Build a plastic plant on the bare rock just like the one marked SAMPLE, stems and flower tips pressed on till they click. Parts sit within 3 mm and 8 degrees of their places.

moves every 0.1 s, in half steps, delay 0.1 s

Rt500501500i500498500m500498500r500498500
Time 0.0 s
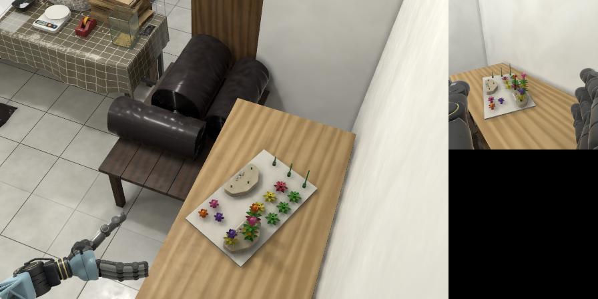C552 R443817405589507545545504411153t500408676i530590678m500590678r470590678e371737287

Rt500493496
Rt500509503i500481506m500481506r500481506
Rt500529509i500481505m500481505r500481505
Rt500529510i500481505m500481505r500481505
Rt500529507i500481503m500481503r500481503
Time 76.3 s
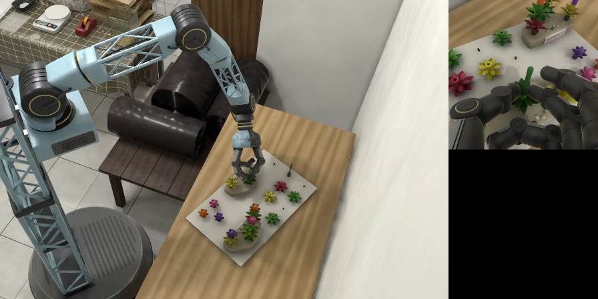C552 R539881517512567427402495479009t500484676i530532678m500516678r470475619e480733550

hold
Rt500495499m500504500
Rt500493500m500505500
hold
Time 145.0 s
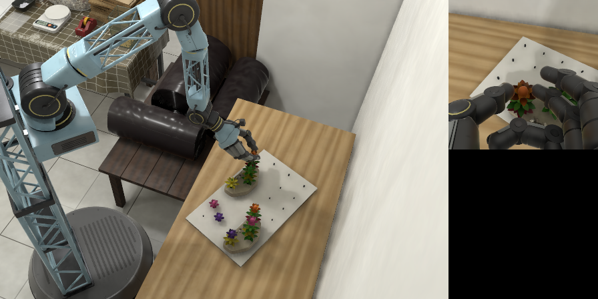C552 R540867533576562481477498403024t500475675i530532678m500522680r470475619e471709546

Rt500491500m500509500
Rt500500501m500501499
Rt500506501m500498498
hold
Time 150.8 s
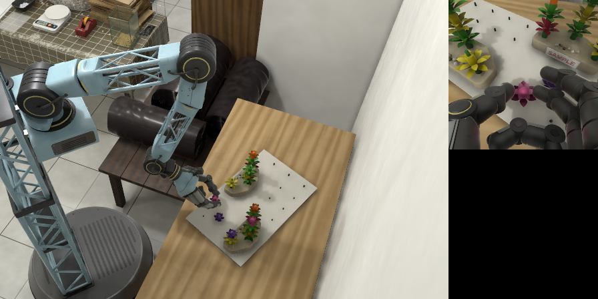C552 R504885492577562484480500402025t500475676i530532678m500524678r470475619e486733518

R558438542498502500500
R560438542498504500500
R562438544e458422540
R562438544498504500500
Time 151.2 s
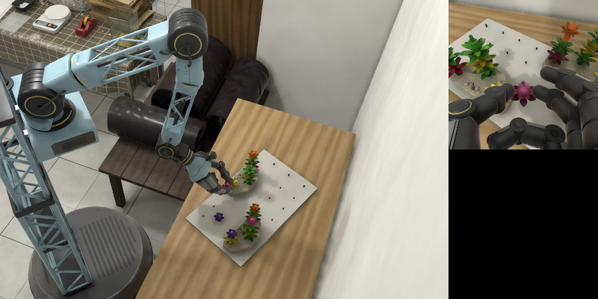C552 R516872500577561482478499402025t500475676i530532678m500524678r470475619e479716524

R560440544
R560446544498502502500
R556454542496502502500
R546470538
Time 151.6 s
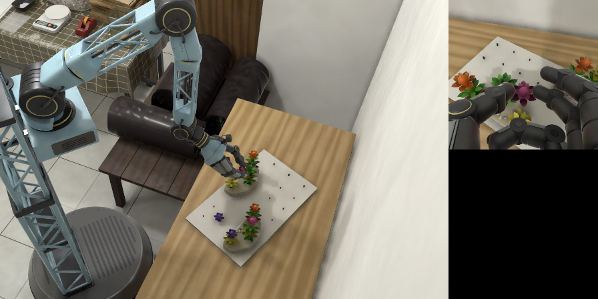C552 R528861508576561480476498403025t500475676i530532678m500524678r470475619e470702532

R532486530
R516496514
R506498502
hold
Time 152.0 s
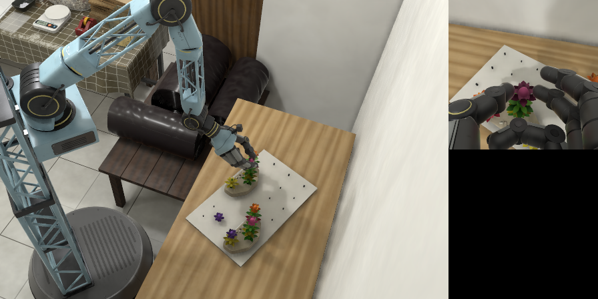C552 R537855515576562478475497403025t500475676i530532678m500524678r470475619e467699537

hold
hold
hold
R498502502502500500500
R498504504504500500500
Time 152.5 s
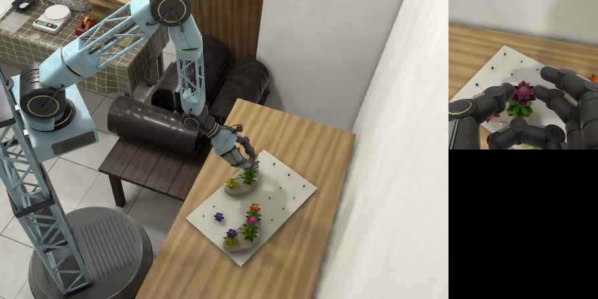C552 R537855515576562479475497403025t500475676i530532678m500524678r470475619e467699537

R498506502504500500500
R500506500
R500508500
R500508500
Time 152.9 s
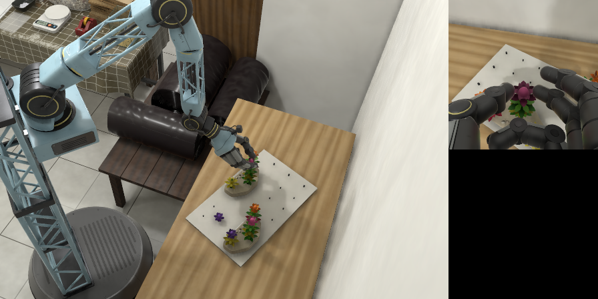C552 R537856516576562480475499403025t500475676i530532678m500524678r470475619e467699535

hold
hold
hold
Rt500503501m500491500
Rt500505501
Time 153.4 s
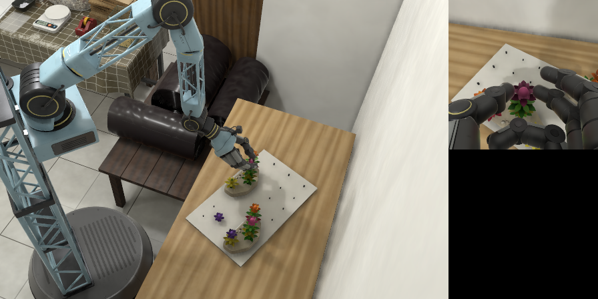C552 R537857516576562480475499403025t500475676i530532678m500524678r470475619e468700535

Rt500507501m500491501
Rt500510499m500488499
Rt500511497m500485496
Rt500512495m500484495
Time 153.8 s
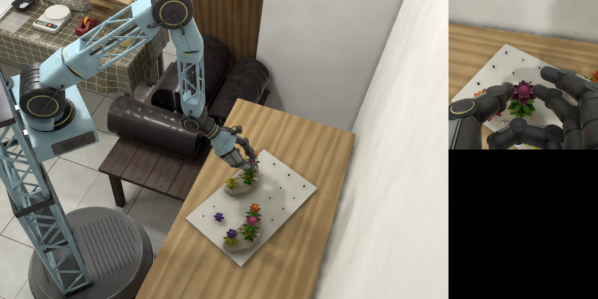C552 R537857516576562480475499403025t500475678i530532678m500524681r470475619e468700535

hold
hold
Rt500500498m500495497
Rt500500497
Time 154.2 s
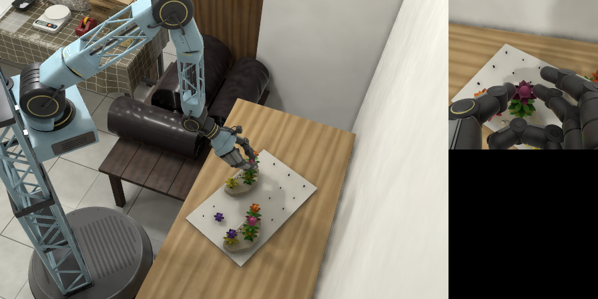C552 R537857516576562480475499403024t500477677i530532678m500524681r470475619e468700535

Rt500501496m500493497
Rt500504496m500490496
Rt500506497m500487495
R500506502t500508499m500484495
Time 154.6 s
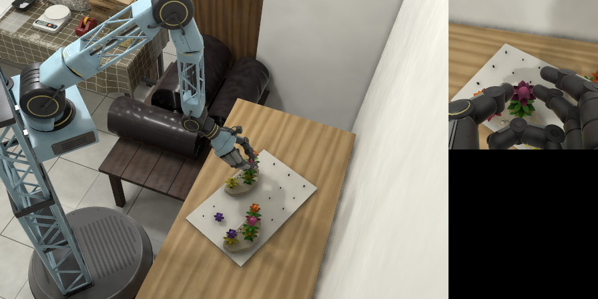C552 R537857516576562480475499403026t500475675i530532678m500524680r470475619e468700535

R500510502
R500514502t500503502m500495499
R500516500t500506502m500492498
R500516500t500508502m500489497
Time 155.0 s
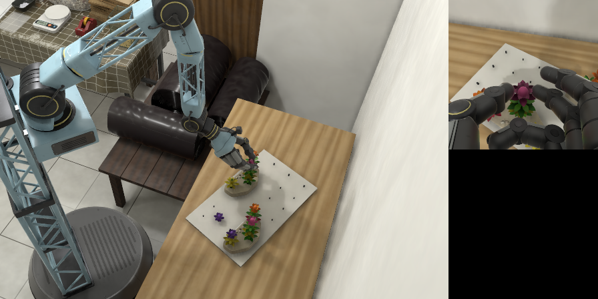C552 R537858516576562480475499403025t500475676i530532678m500523679r470475619e469701536

R500516500t500511501m500485496
R500510500t500512498m500484495
Rt500513495m500483494
R500506500
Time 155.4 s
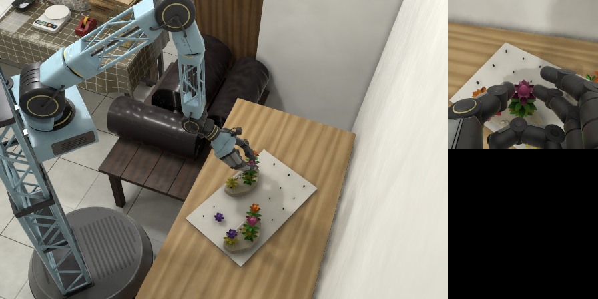C552 R536859516576562480475499403024t500476679i530532678m500523679r470475619e470702536

R500502498
hold
hold
R500502500
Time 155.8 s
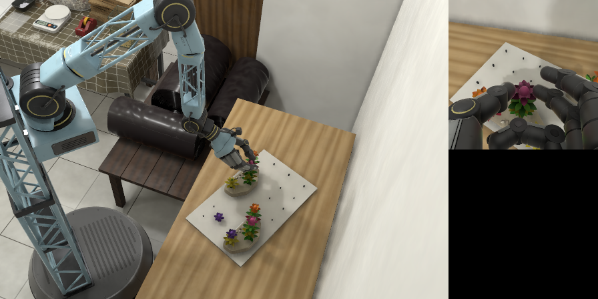C552 R537859516576562480475499403024t500477678i530532678m500524679r470475619e469702535

hold
Rt500487500m500508500
Rt500484499m500510500
Rt500486498
Rt500487499m500509500
Rt500498499m500501499
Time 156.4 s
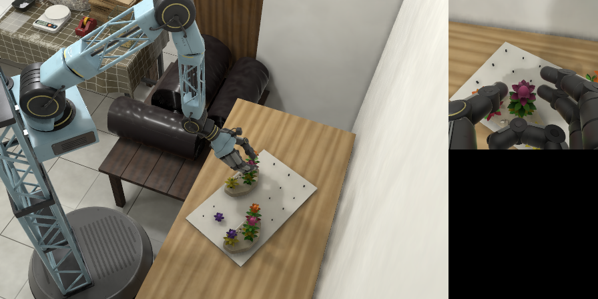C552 R537860516576562480475499403045t500464677i530532678m500532679r470475619e469702535

Rt500503500m500498499
Rt500506500
Rt500505500
Rm500498500
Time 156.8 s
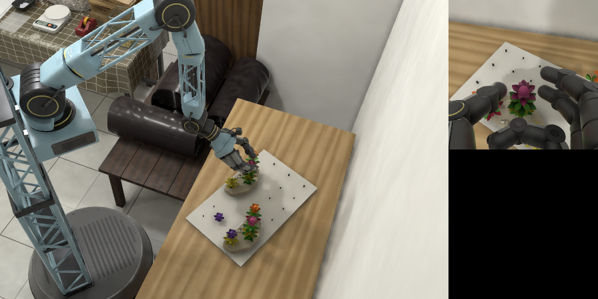C552 R537859516576562480475499403044t500465676i530532678m500532678r470475619e469702535

Rt500502500
hold
hold
R500484500
R498470498
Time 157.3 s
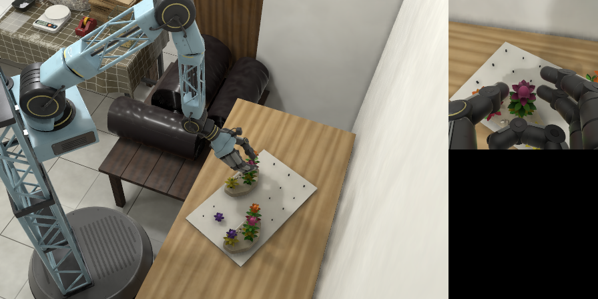C552 R537859516576562480475499403040t500467676i530532678m500530678r470475619e469702535

R482462484e478464492
R466466468500498500500e482466478
R452490450e500486462
R444518434502498498500e520514452
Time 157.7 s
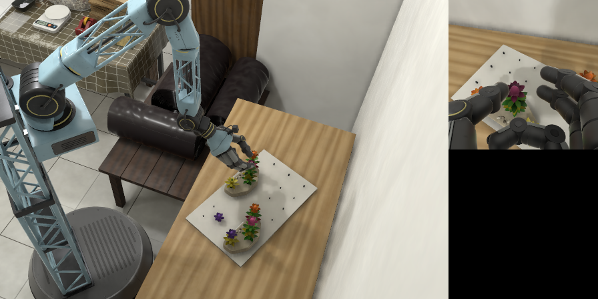C552 R532852511576562481476499403040t500467676i530532678m500530678r470475619e465695533

R446544430502498498500
R450560434
R454568438500498500500
R458570440500496500500
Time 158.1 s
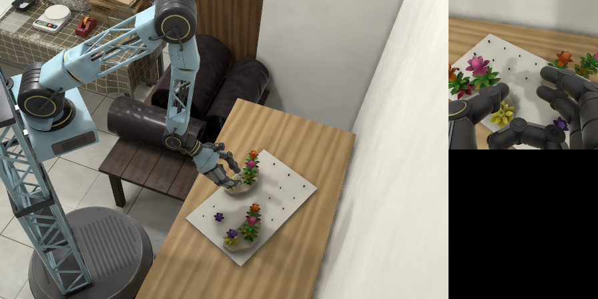C552 R520862497577562482477500403040t500467676i530532678m500530678r470475619e472703523

R458570440
R458570440500498498500
R460566444e536586452
R462560448e528580456
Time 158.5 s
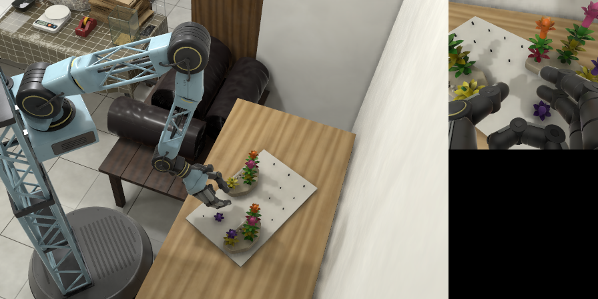C552 R511877484577561483479499402040t500467676i530532678m500530678r470475619e482720511

R468546458e520560464
R478530470e512540474
R488514486e506520488
R496506496e502506498
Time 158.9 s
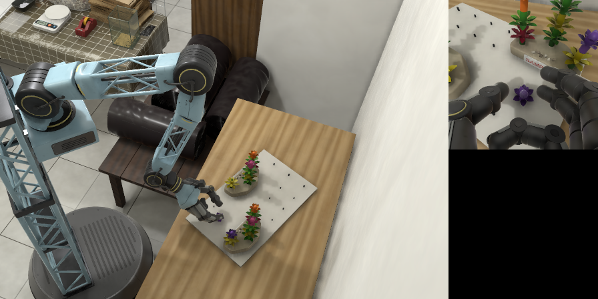C552 R505886476577561483479500402040t500467676i530532678m500530678r470475619e486734503

hold
hold
hold
hold
R500500502
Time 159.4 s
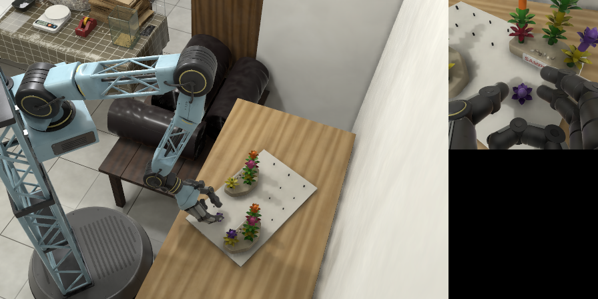C552 R505886476577561483479500402040t500467676i530532678m500530678r470475619e486735503

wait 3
R504508500
R508520500
R510528498
R508528498
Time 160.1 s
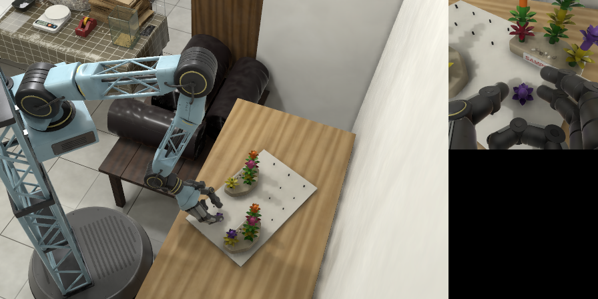C552 R506888476577561483479500402040t500467676i530532678m500530678r470475619e487737503

R504522498
R502514500
hold
hold
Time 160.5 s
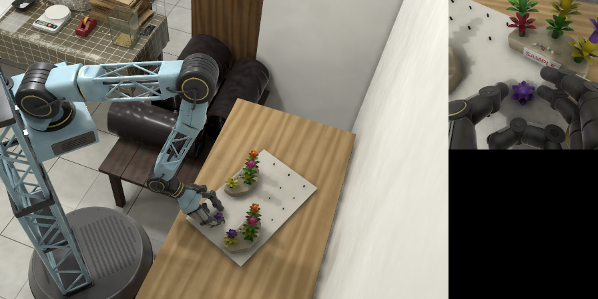C552 R507893476577561483479500402040t500467676i530532678m500530678r470475619e488741502

hold
Rt500508500m500492500
hold
hold
hold
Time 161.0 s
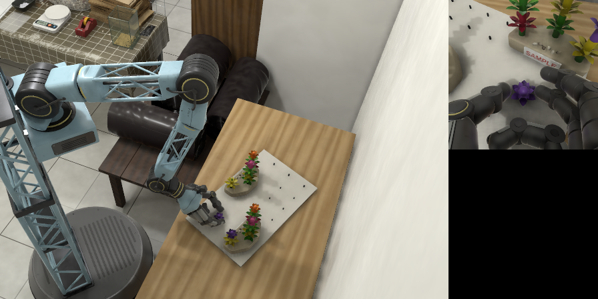C552 R507893476577561483479500402031t500472676i530532678m500525679r470475619e488742502

Rt500503499m500497499
Rt500505499m500496498
Rt500506499m500494498
Rt500507498m500493497
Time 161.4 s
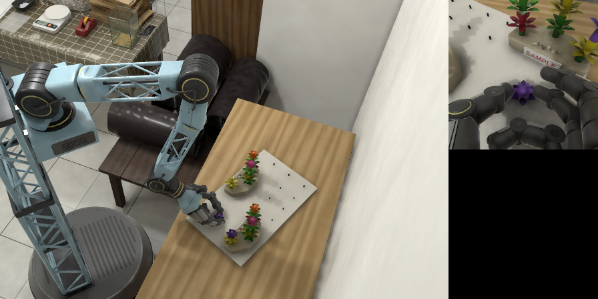C552 R507893476577561483479500402027t500474676i530532678m500524678r470475619e488742502

Rt500507498m500492497
Rm500490497
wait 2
R500490500
R500480500e496478508
R500472500
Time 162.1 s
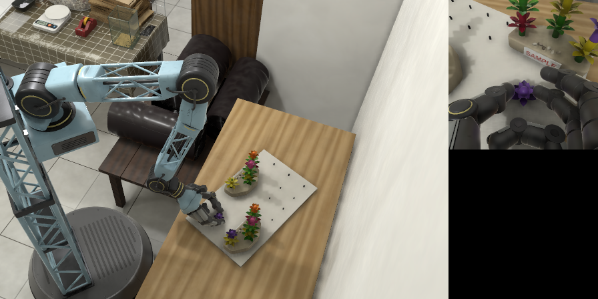C552 R507892476577561483479500402025t500476676i530532678m500524678r470475619e488741502

R502466504
R508458524
R516454548
R522454568498502502500
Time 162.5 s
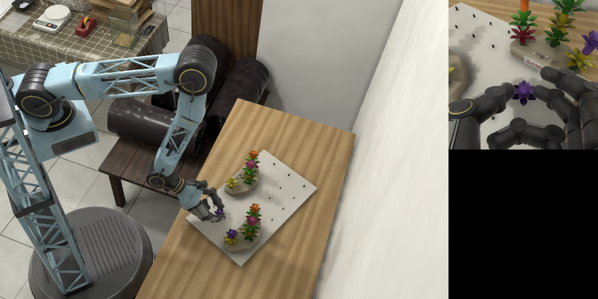C552 R508885478577561483479500402025t500476676i530532678m500524678r470475619e486733505

R527454574e478440570
R527454578498502500500
R527458578
R527466578496500498500
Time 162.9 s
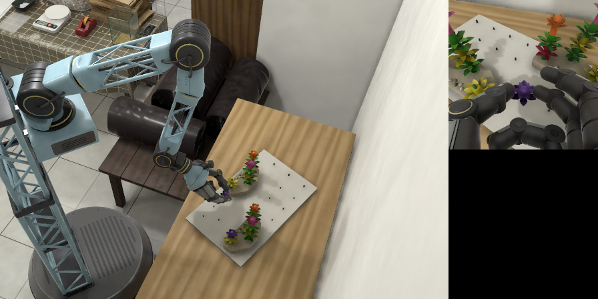C552 R513875493577561482478499402025t500476676i530532678m500524678r470475619e482720518

R525476574496500498500
R518488560
R514496542498502500500
R508498520
